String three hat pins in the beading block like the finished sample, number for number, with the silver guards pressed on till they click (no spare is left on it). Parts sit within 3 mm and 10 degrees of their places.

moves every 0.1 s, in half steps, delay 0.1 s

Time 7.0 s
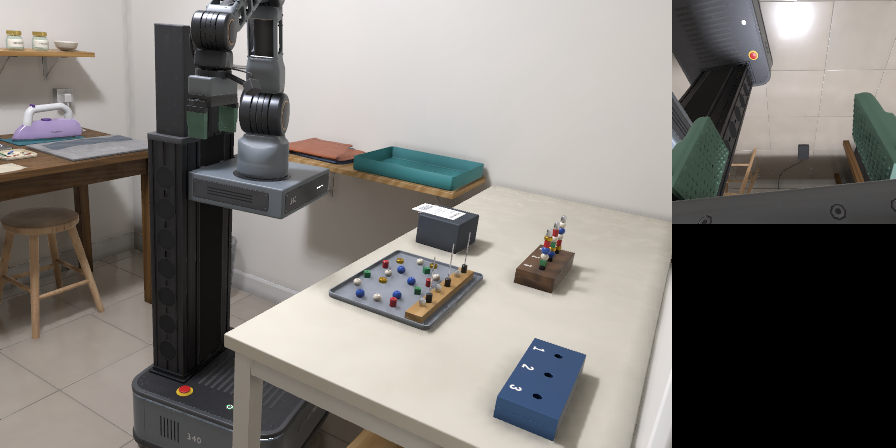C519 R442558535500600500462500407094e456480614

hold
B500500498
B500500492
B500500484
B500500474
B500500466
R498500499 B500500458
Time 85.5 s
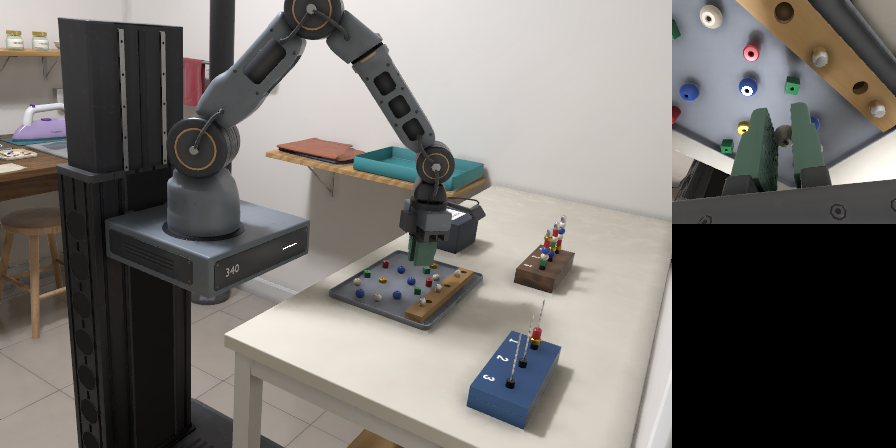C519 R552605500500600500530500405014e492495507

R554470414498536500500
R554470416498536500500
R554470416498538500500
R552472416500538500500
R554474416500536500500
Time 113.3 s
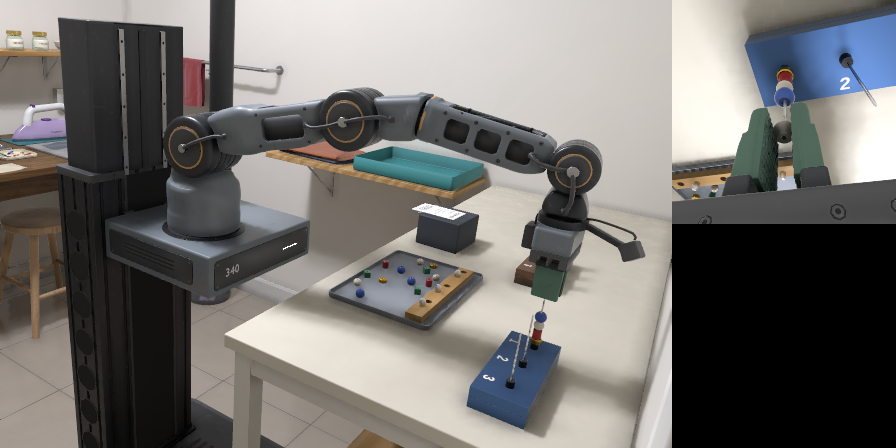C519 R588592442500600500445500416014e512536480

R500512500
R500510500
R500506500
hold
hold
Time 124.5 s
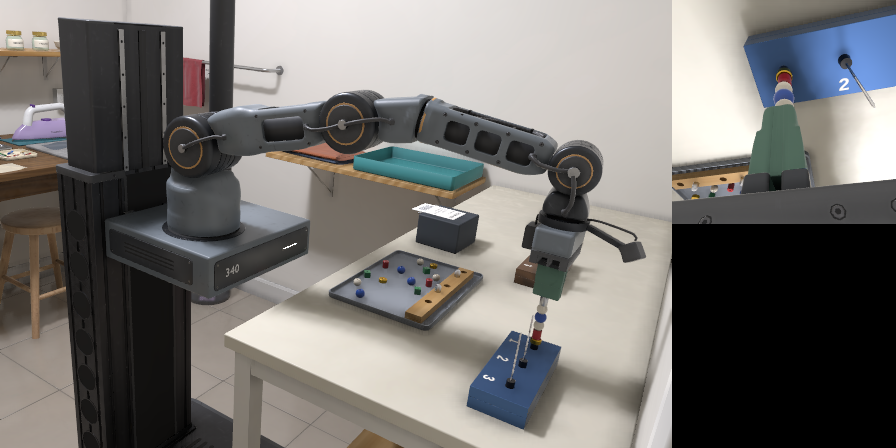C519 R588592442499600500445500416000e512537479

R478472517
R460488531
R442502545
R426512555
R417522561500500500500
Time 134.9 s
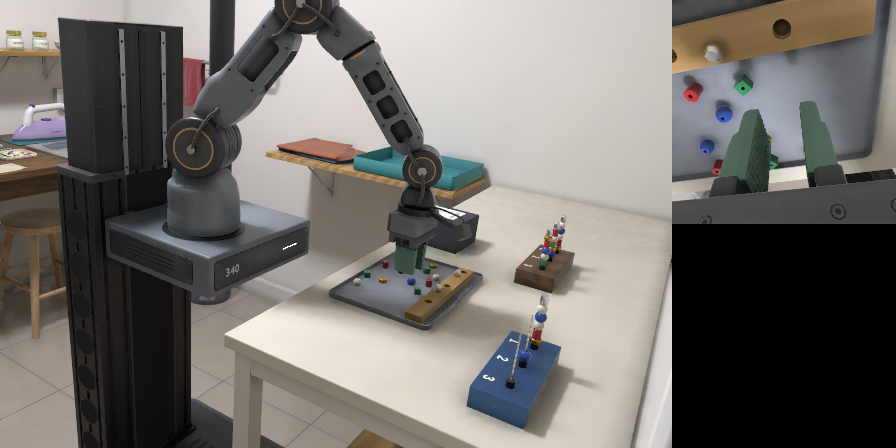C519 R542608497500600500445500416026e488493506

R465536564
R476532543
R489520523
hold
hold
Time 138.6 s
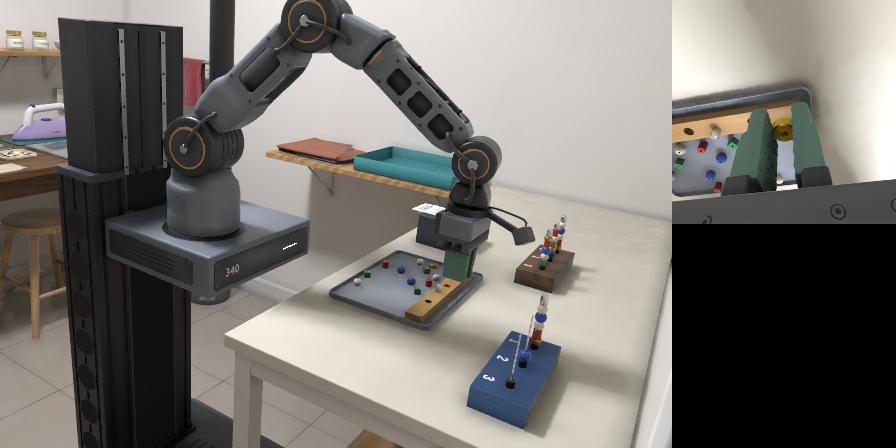C519 R560596463499600500445500416015e494501491

R549476408
R549478410
R549480410
R548484416
R540494431
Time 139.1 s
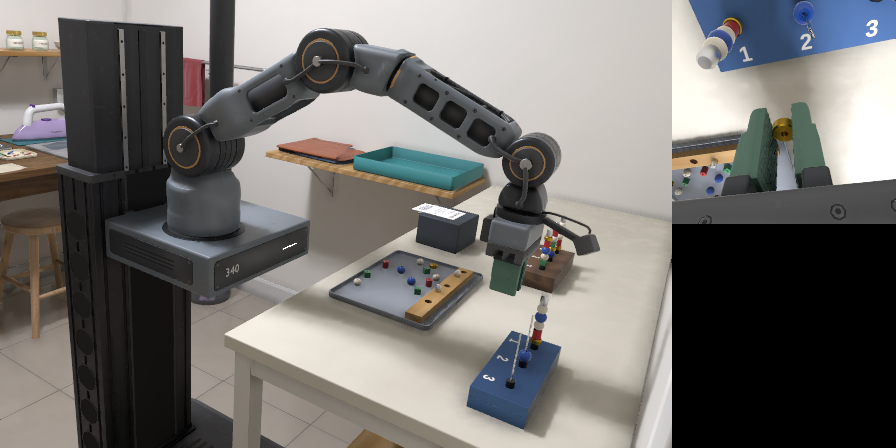C519 R572590439499600500445500416015e502516480

R527502451
R514502474
hold
hold
hold
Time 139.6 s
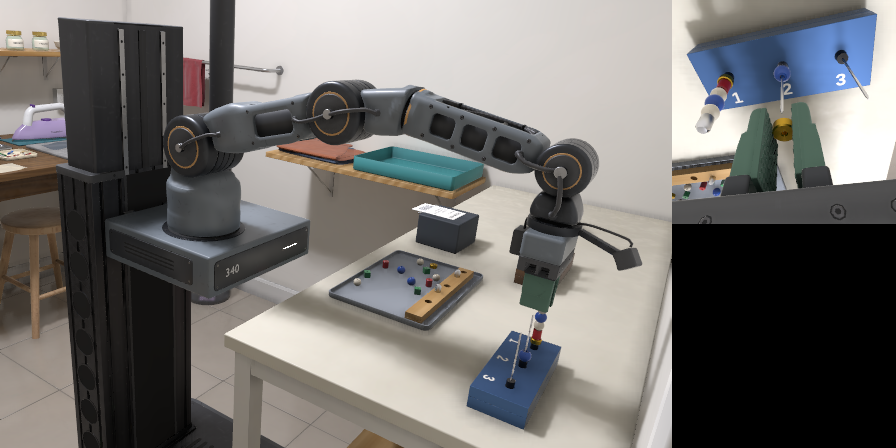C519 R578590428499600500445500416015e507532473

hold
hold
R500504500
R500510500
R502514500
R502512500
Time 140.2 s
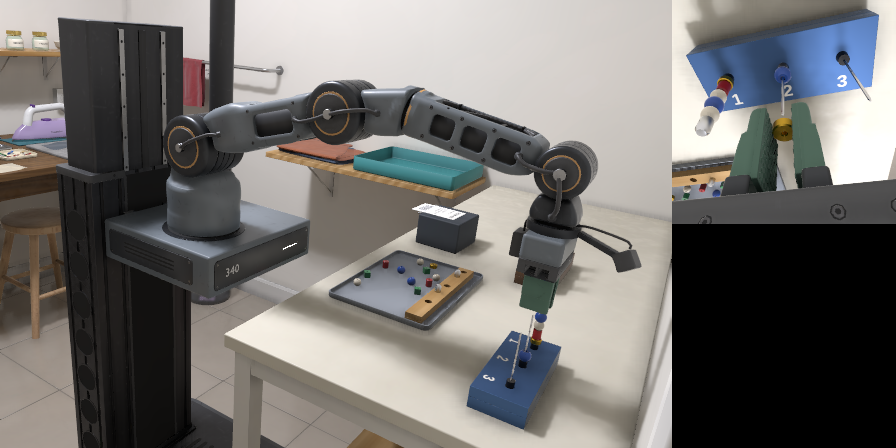C519 R578591428500600500445500416015e507532473

R500512500
R498512502
R500512500
R502510500
R500508500
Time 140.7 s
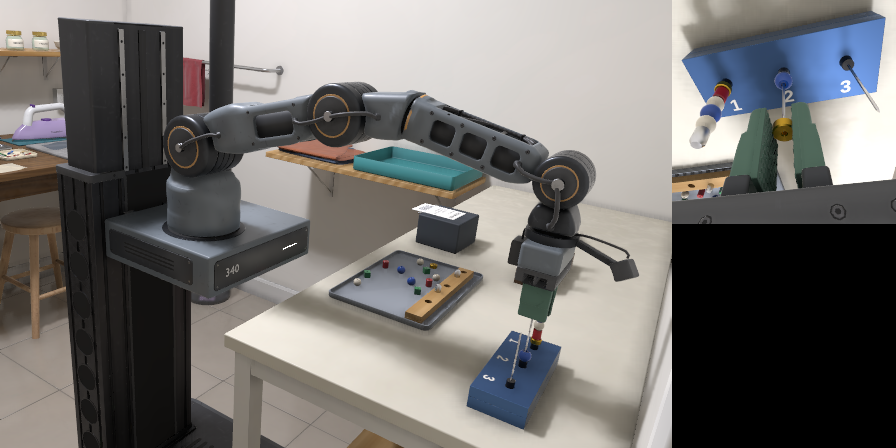C519 R579594428500600500445500416015e507533473

hold
R500500500
hold
hold
R500510500
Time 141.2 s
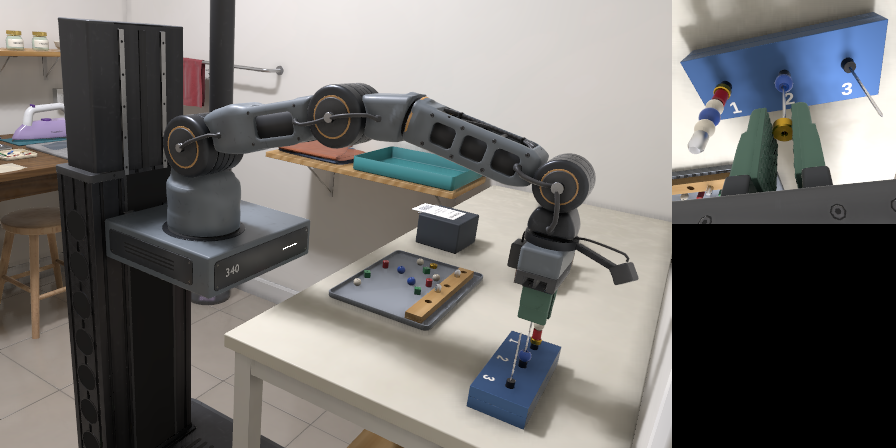C519 R579595428500600500445500416015e508534473

R500528500
R500540500
R500542500
R500540500
R500542500500500498510
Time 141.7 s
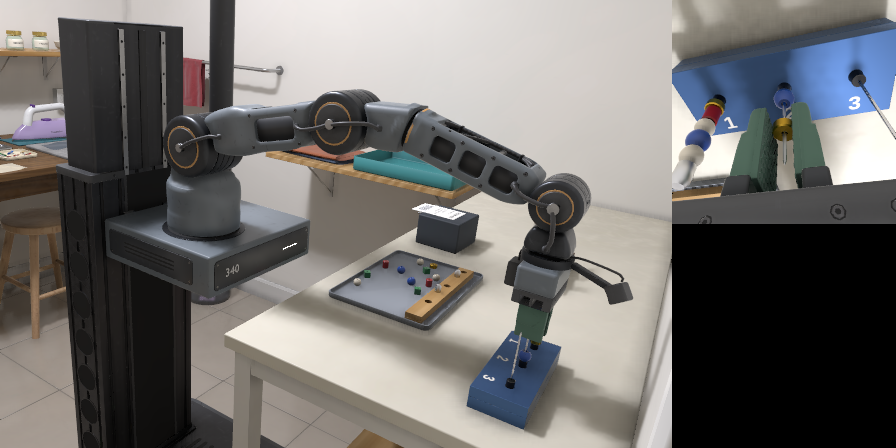C519 R579603428499600500445500416015e508536473

R500530498500500500509
R500514498
hold
hold
R500484500
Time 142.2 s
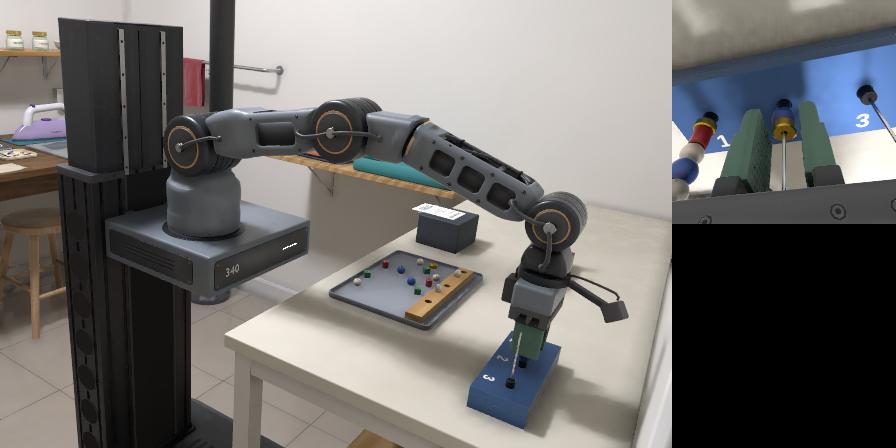C519 R579608428499600500445500416024e509539472

R500464500
R500442500
R498428502500500500497
R495432507500498500497
R491450519500496500500
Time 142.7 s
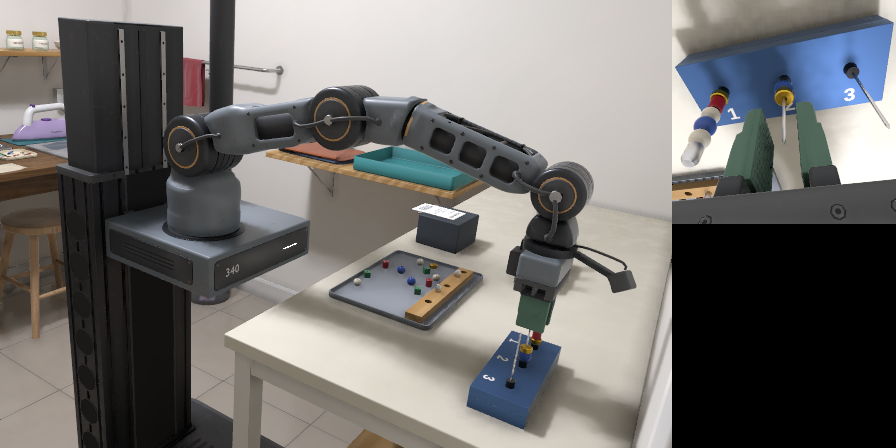C519 R578595428500600500445500416021e508534473

R484474542500494500500
R473492567500490500500
R464504586500486500500
R461514594500486500500
R461522596502486500500
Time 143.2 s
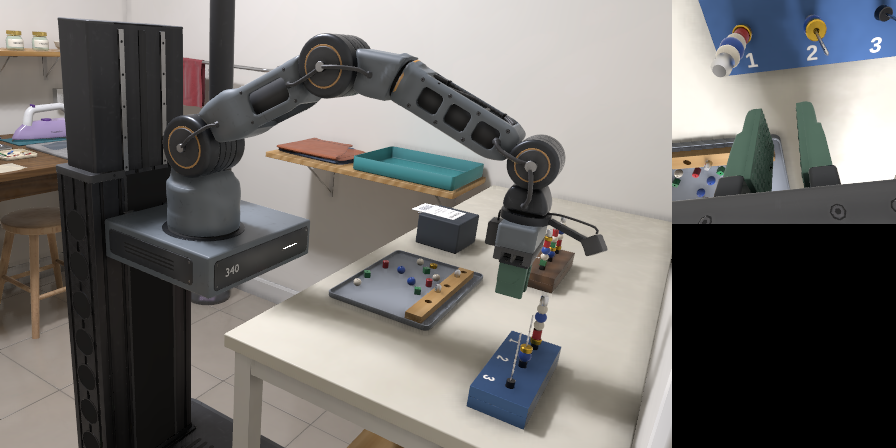C519 R573591444500600499453500412021e502516481

R459526597502486500500
R459528595500486500500
R461530596500486502500
R461532594502484502500
R461534594502484500500
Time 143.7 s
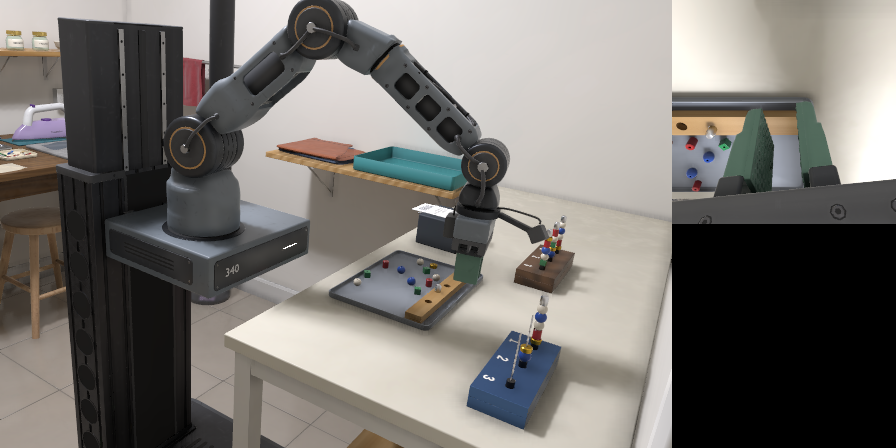C519 R562598469500600500464500407021e496502493

R461536592500486500500
R463540592500486500500
R464544588502486500500
R465546582502488500500
R473544565500490500500
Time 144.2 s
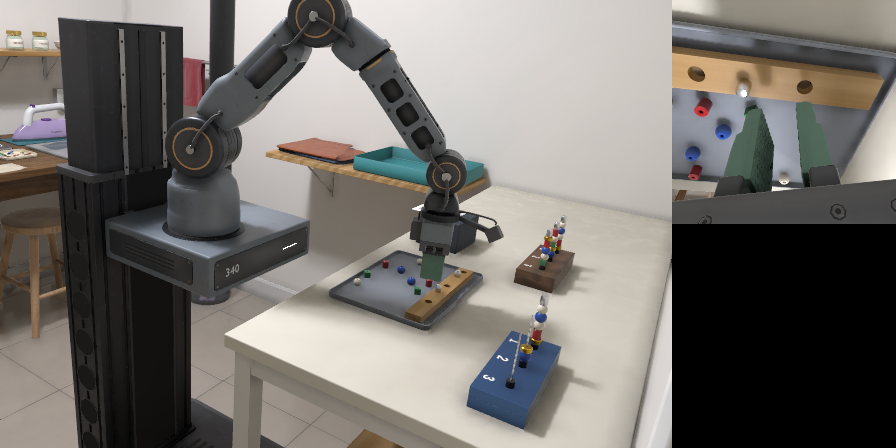C519 R553609492500600500477500403021e494498503

R482542546
R491530525500496500500
hold
R500502500
hold
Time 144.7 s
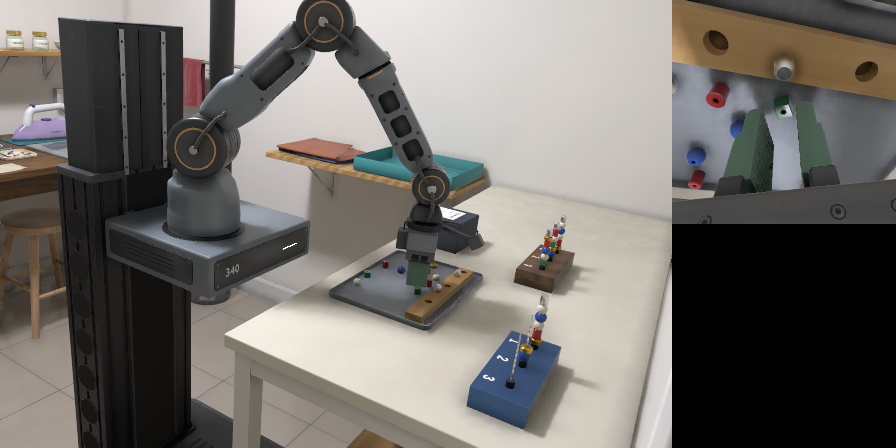C519 R549616501500600500481500402021e497500507

hold
hold
R500512500
R502526500
R502526500
R500518500
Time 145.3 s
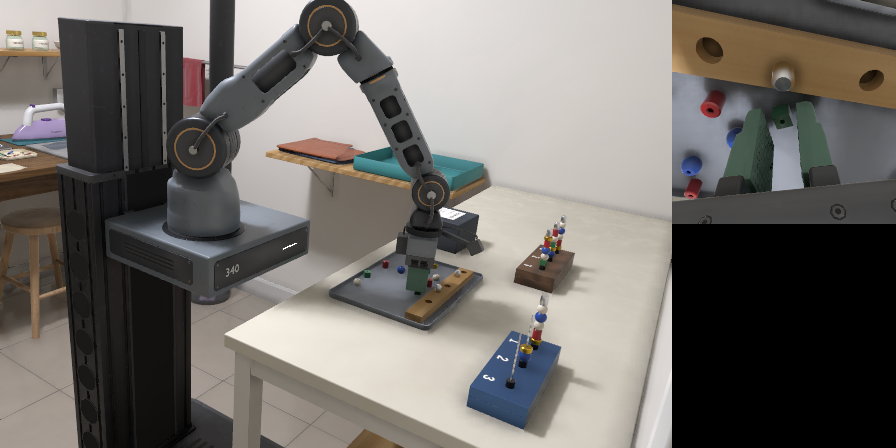C519 R550620501500600500481500402021e498501507

R498508500
R498506500
R500502500
hold
R500500500500500500487
R500500500
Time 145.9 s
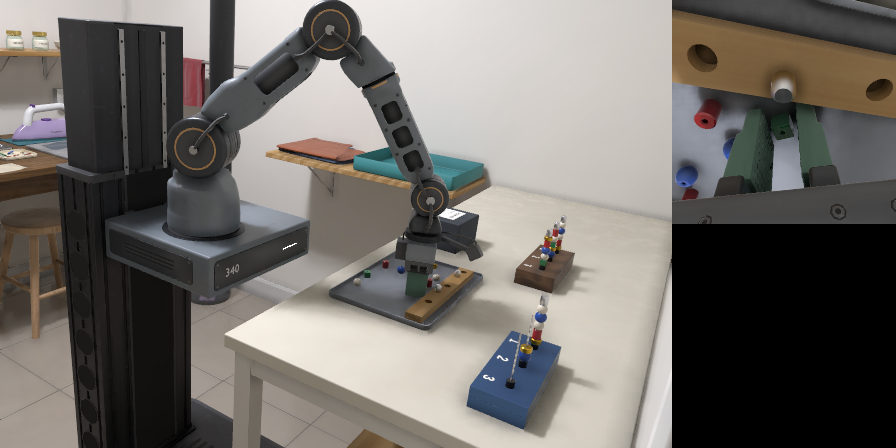C519 R550621501500600500481500402021e500503507

hold
hold
hold
hold
R500496500500500500495
R500478500
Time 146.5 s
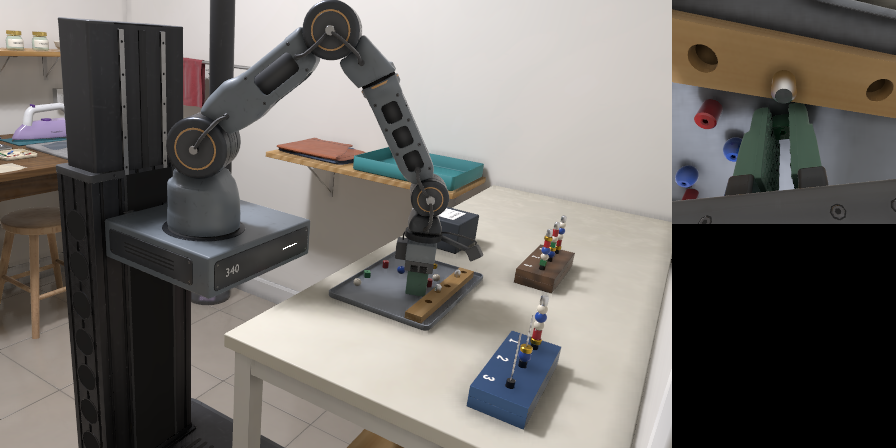C519 R550621501500600500481500402012e500503507

R501458496
R509448477500504500500
R518446454502508502500
R528448429502512502500
R534450414500514500500
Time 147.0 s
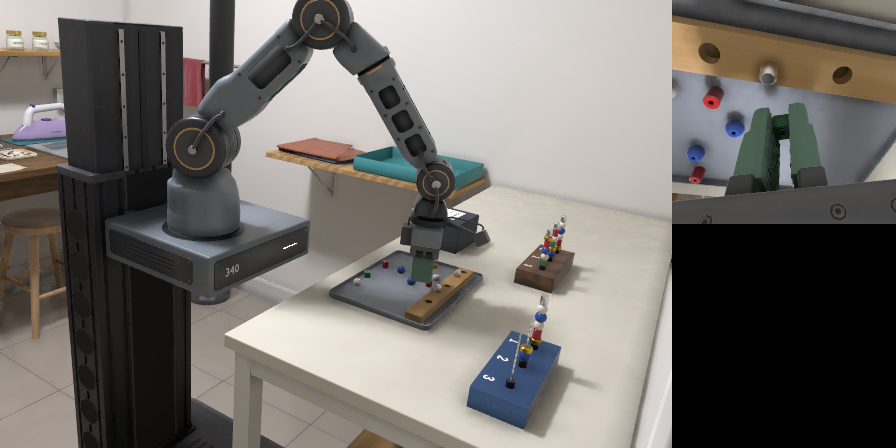C519 R551612496500600500479500402012e495498505

R537454406498514500500
R537458404498514500500
R539462402500514500500
R540462400500516500500
R540466400500516500500
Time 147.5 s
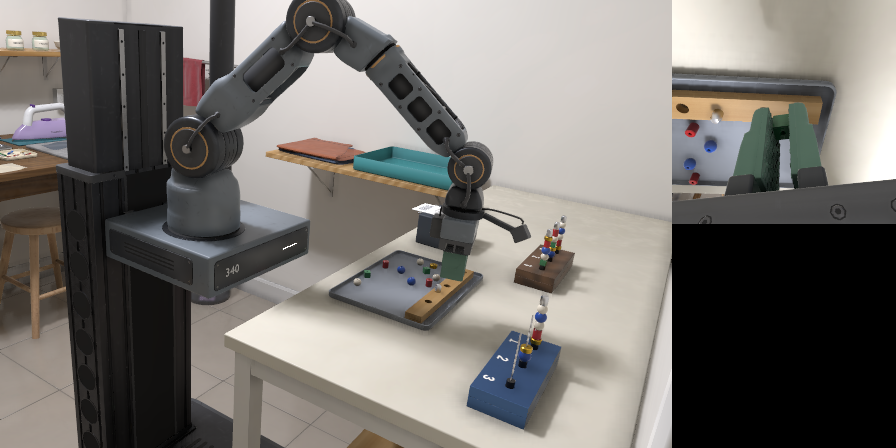C519 R561600473500600500467500406012e495501495

R540468400498516500500
R540470400498516500500
R540472400498516500500
R540476400500514498500
R539482404500514498500
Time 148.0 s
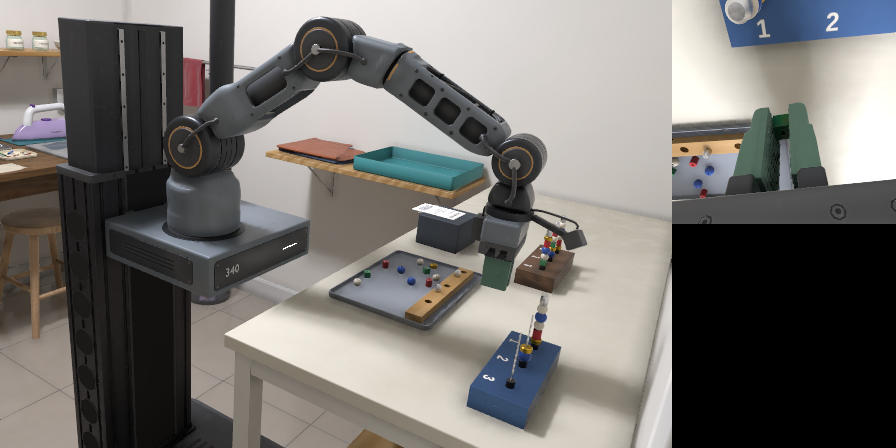C519 R571591446499600500453500412012e501512483

R533492422500512500500
R524502445498508500500
R512504473
R503502490
hold
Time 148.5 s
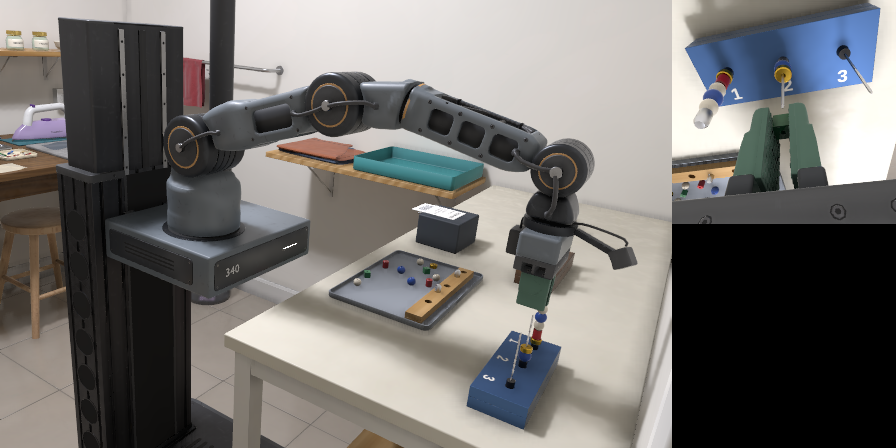C519 R577590429499600500446500416012e506530474

hold
hold
R500504502
R502508500
R502512500
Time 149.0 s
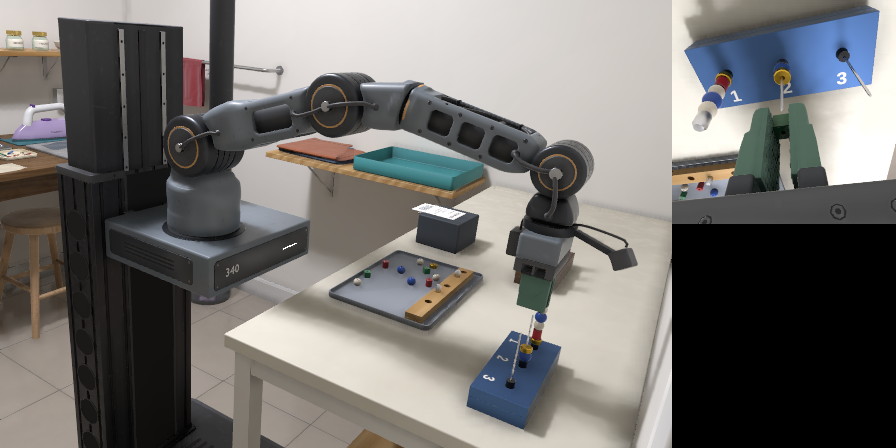C519 R577591429500600500446500416012e506530474

R500512500
R500512500
R500512500
R500512500500502500500
R500510500
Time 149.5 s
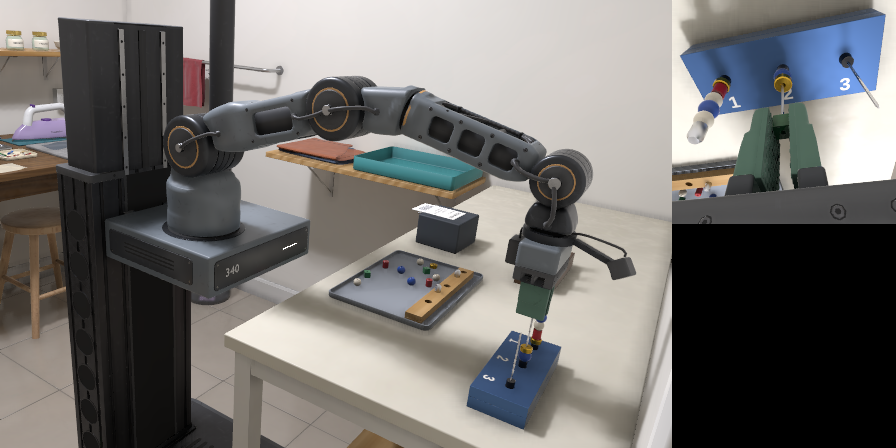C519 R578594429500600500446500416012e507531474

R500504500
hold
hold
R500514500
R500528500
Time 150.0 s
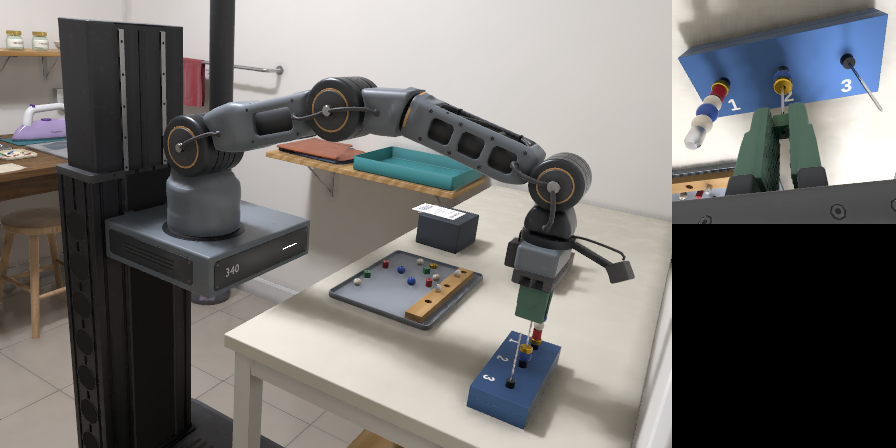C519 R578595429500600500445500416012e507531474

R500536500
R500534500
R500536500
R500534500500500500512
R500522500
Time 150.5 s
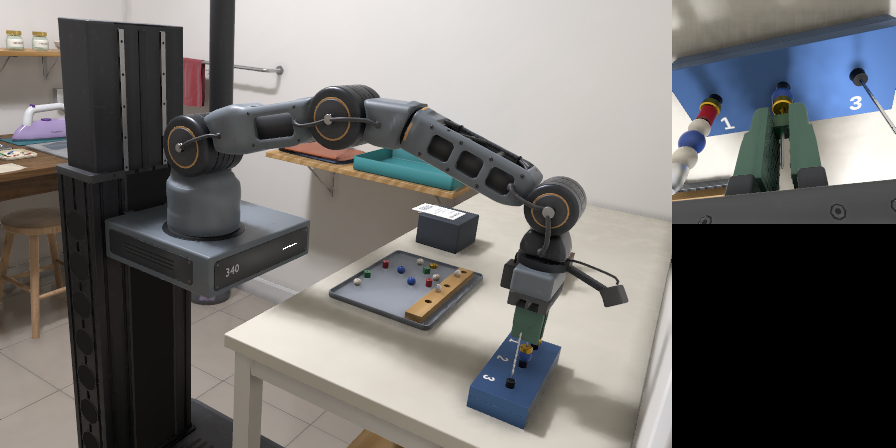C519 R578604429500600500445500416012e508534473

hold
hold
hold
hold
R500496500
R500476500
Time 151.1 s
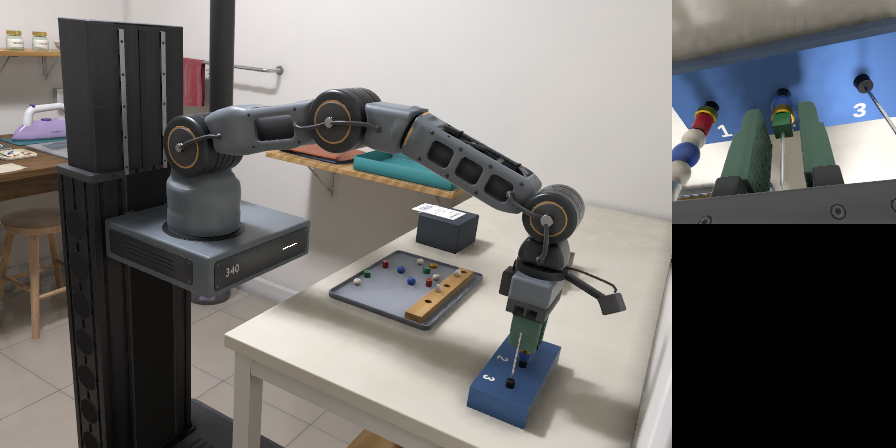C519 R578606429500600500445500416024e508535473

R500452500
R500434500
R499432506
R494444529
R488464557
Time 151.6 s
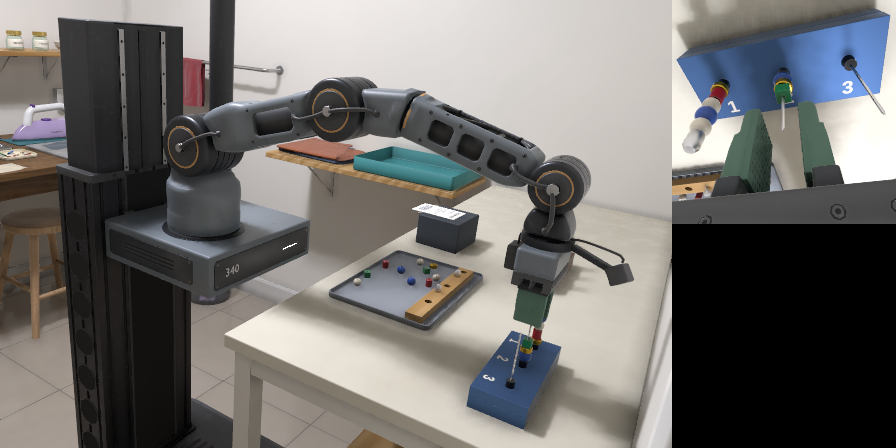C519 R578594429500600500445500416024e507530474

R483484584
R478498600
R477508608
R477514608
R480520606
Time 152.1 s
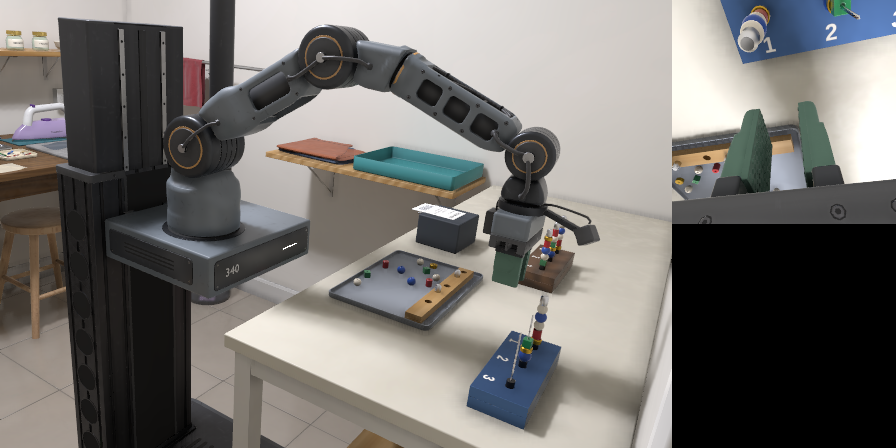C519 R573590451500600500445500416024e501511485

R478520606
R478522606
R480524606
R480526606
R480528606
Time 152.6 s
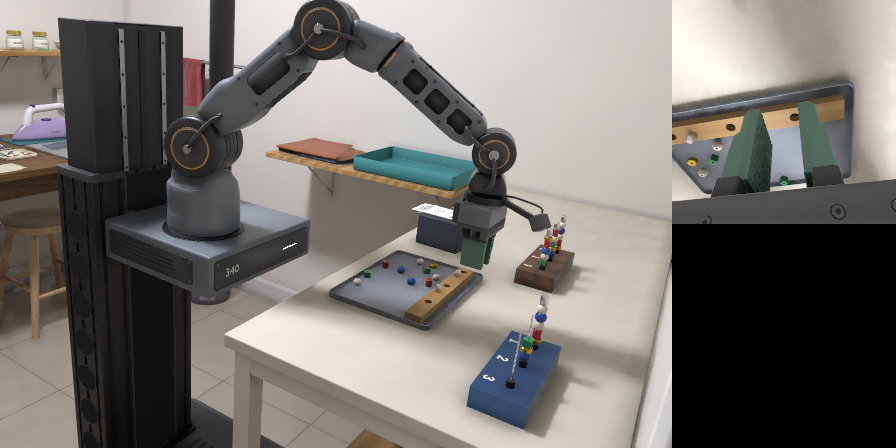C519 R568595479500600500445500416024e498502498

R478528604
R478530604
R480530604
R480530604
R480532602
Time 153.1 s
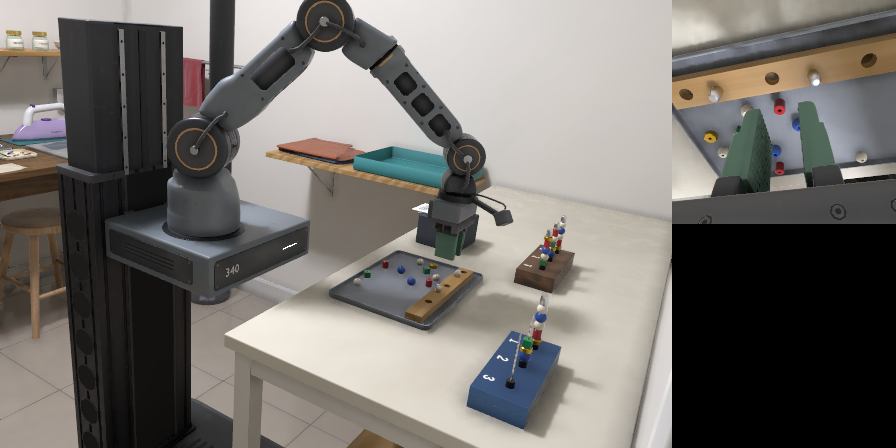C519 R563603506500600500445500416024e497499510

R480536602
R480538600
R481538592
R484536573
R489530551
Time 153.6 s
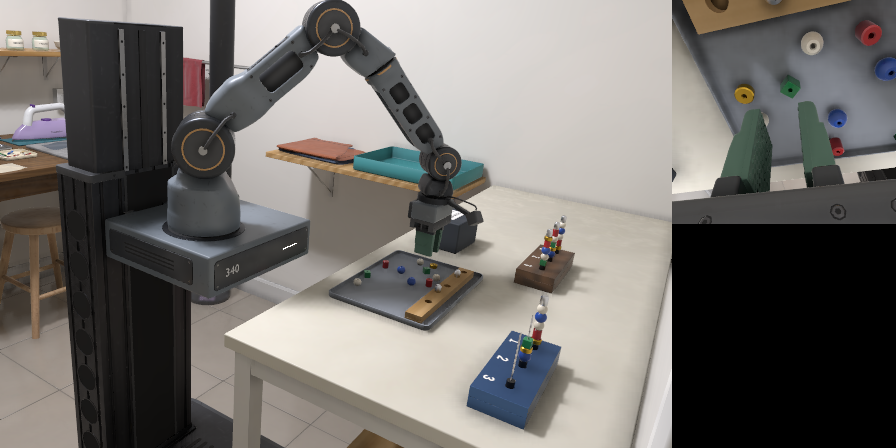C519 R558612532500600500445500416024e498502522

R495518525
hold
hold
hold
hold
R500514500
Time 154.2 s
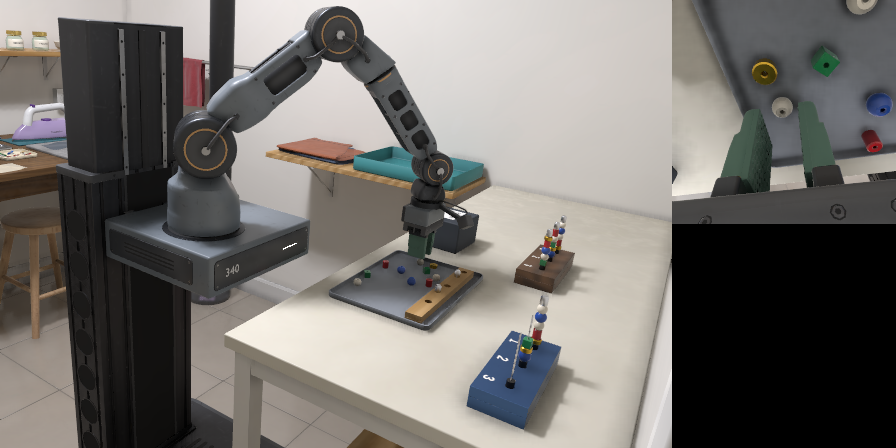C519 R556616539500600500445500416024e500504526

R502526500
R502526500
R500518500
R498510500
hold
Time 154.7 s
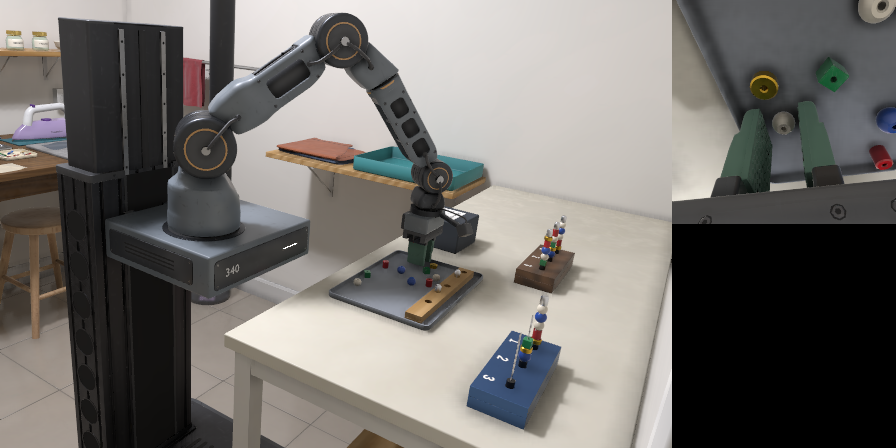C519 R557621539500600500445500416024e502507526

R500502500
R500500500500500500486
hold
hold
hold
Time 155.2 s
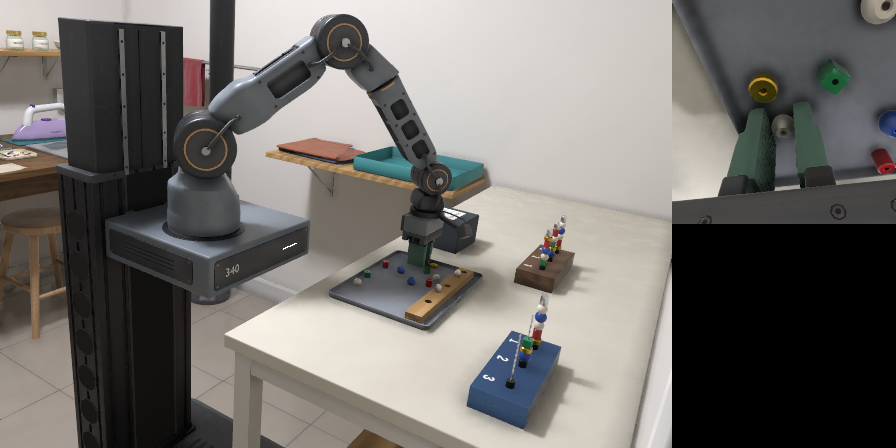C519 R557621539500600500445500416015e502507527

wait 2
R500496500500500500495
R500480500
R501462496
R503452476
R508454453
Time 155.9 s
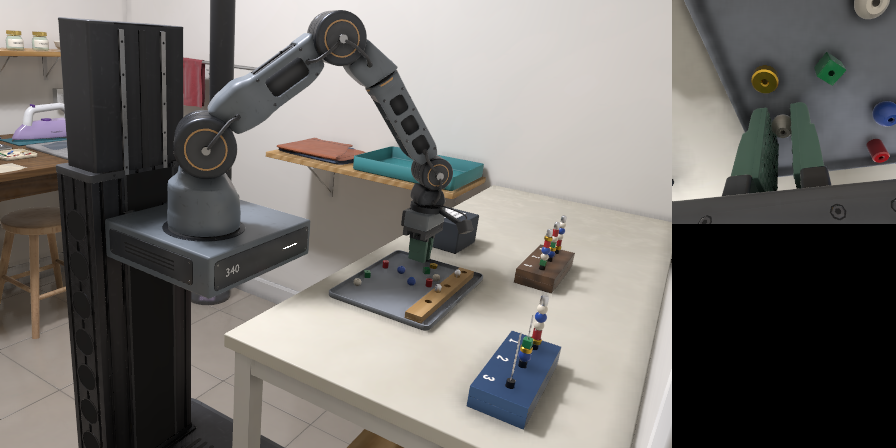C519 R557618539500600500445500416014e500505526

R514456427
R519456408
R522458398
R520464396
R520466396
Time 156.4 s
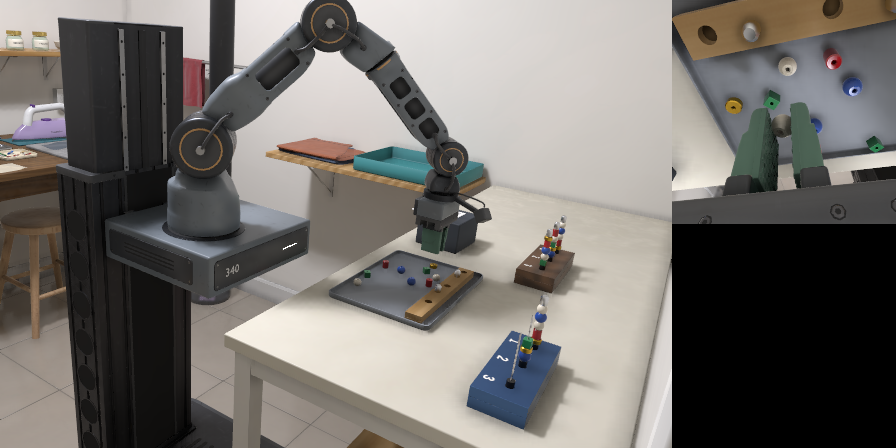C519 R560606520500600501445501416014e497500516

R520468394
R520470394
R520472394
R523472392
R523474392
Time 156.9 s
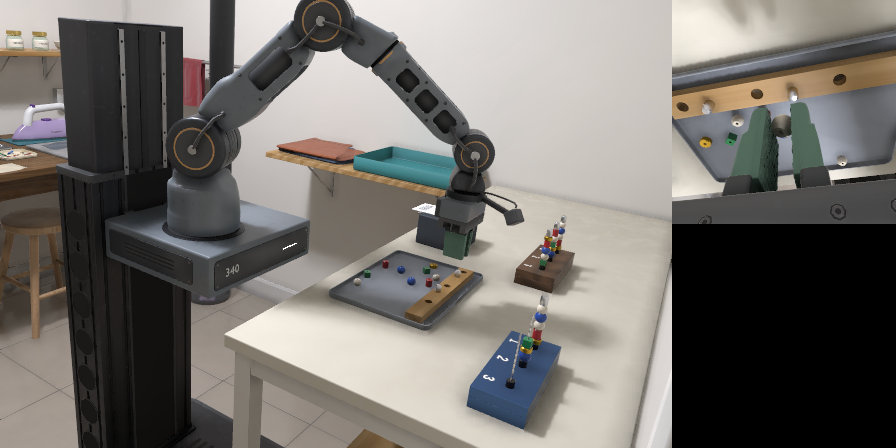C519 R565598492500600501445500416014e496500504

R520476394
R520476394
R521478392
R523480392
R523482392
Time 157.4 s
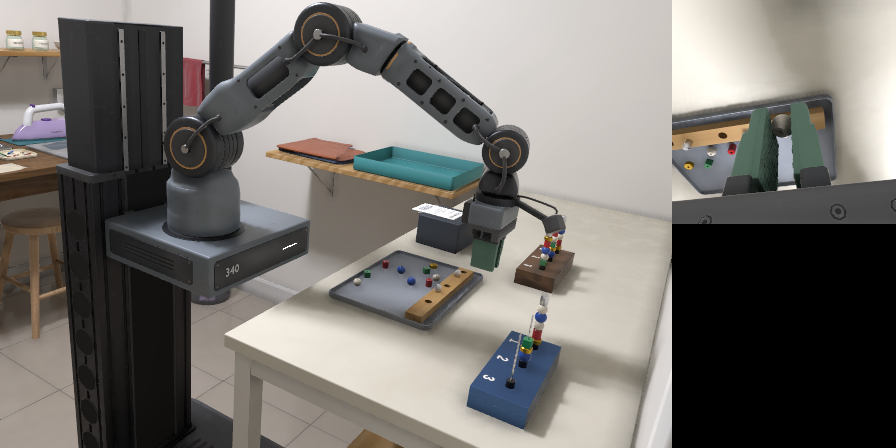C519 R571591464500600500445500416014e499505492

R523486392
R521490392
R520496398
R515506419
R511514445
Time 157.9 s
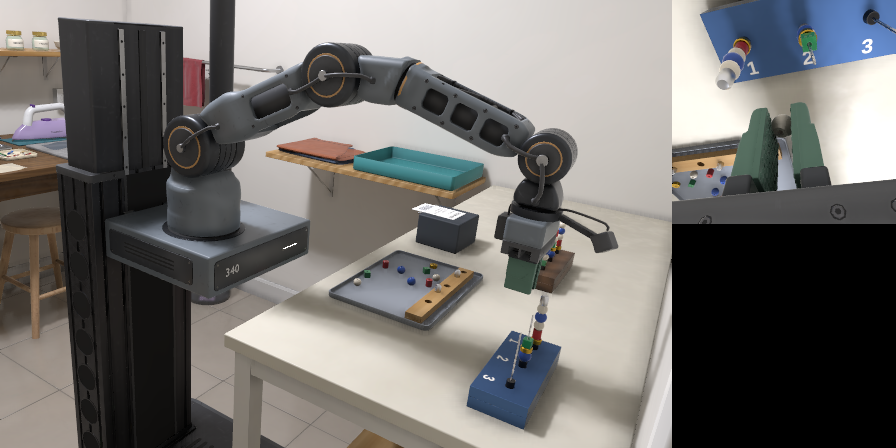C519 R576588436499600500445500416014e504521478

R508510473
hold
hold
hold
hold
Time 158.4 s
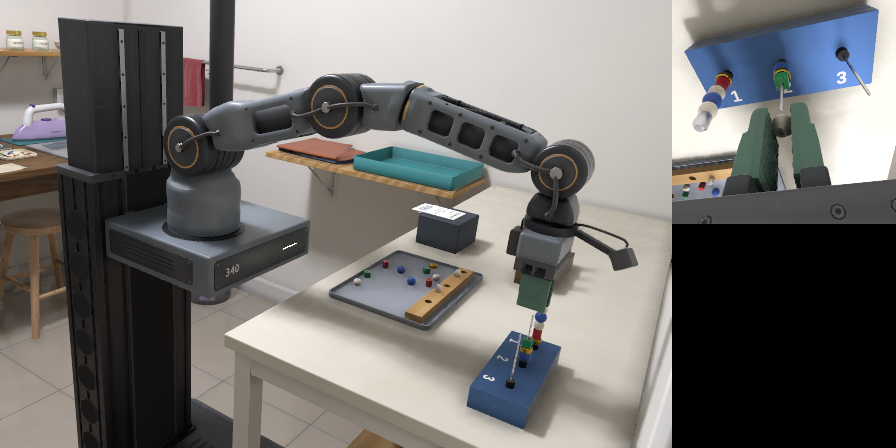C519 R577590429500600500445500416014e506530474

R500500500
R500504500
R502510500
R502512502
R502512502
R500512502
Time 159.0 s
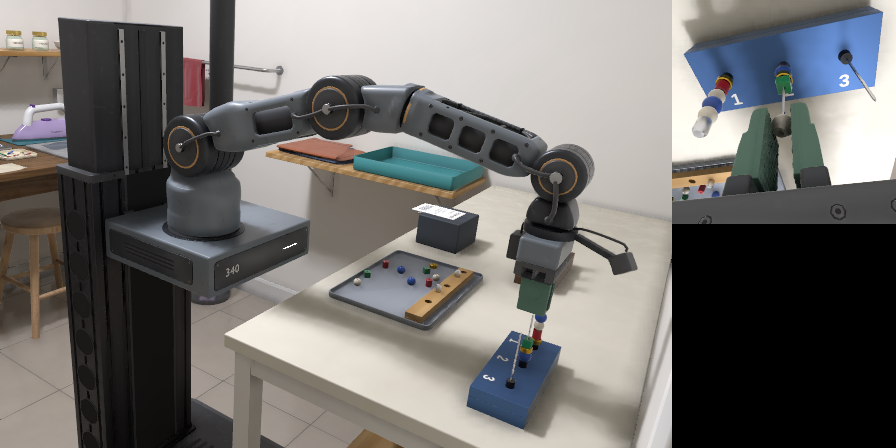C519 R578592429500600500445500416014e507530474

R500512500
R500512500
R500510500
hold
hold
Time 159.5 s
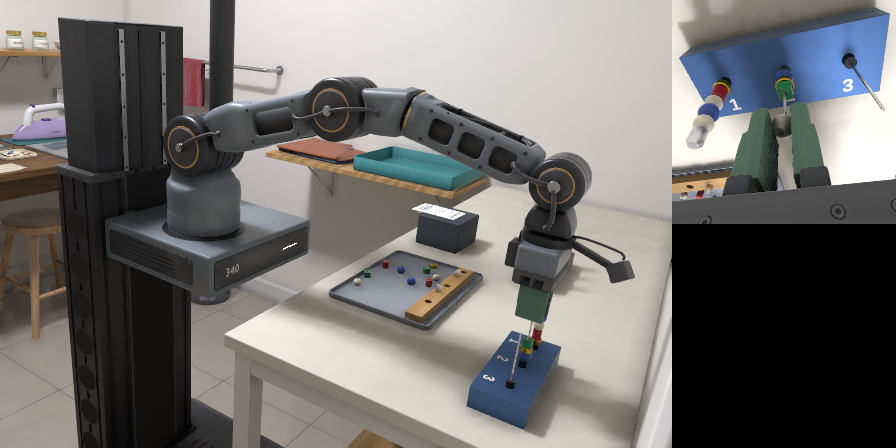C519 R578595429500600500445500416014e507531474

hold
R500516500
R500530500
R500540500
R500544498500500500510
R500524500500500500509
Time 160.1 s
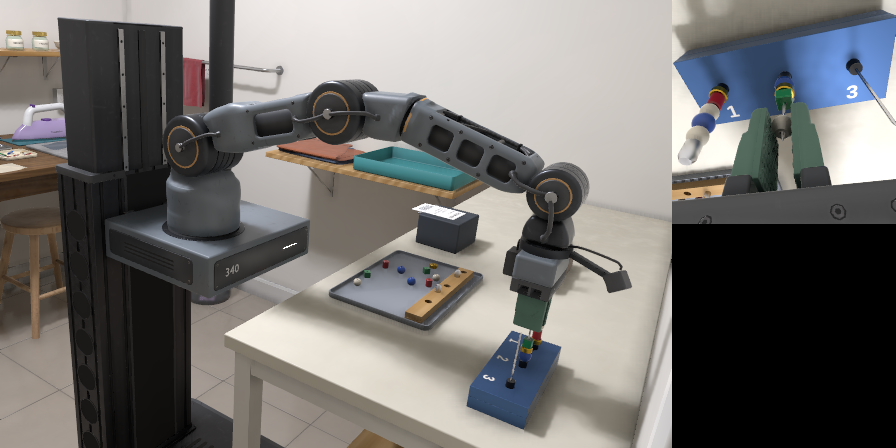C519 R578600429500600500445500416014e508533473

R498508500
hold
hold
hold
R500496500
